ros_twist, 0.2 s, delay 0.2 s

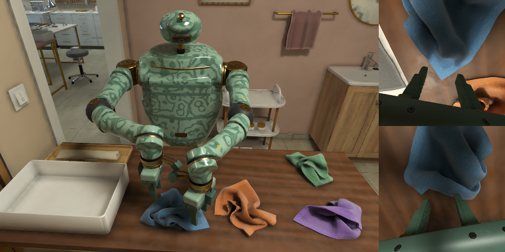R 568 -48 74, 0 1 -100, 100 -7 0, 45. L 640 101 55, 0 0 -100, -88 48 0, 52. Base. Camera 1161 100 686, -86 -5 -51, -6 100 0

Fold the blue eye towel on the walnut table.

right_twist: {linear: {x: -0.033, y: 0.003, z: 0.004}, angular: {x: 0.00, y: 0.00, z: 0.00}}
right_gripper: {position: 0.050}
left_twist: {linear: {x: 0.000, y: 0.000, z: 0.000}, angular: {x: 0.00, y: 0.00, z: 0.00}}
left_gripper: {position: 0.052}
cmd_vel: {linear: {x: 0.000, y: 0.000}, angular: {z: 0.00}}
